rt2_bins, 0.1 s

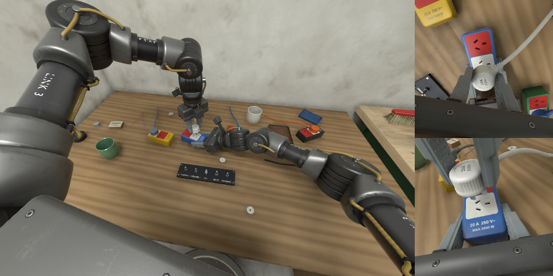R 559 219 19, 13 89 -44, 99 -15 0, 55. L 561 229 89, 0 0 -100, 84 -55 0, 35. Base. Head 19 47. Camera 123 25 544, 64 22 -74, 32 -95 0

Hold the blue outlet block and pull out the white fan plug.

0 128 128 131 128 128 128 151 128 128 131 128 128 128 255 128 128 128 128 128
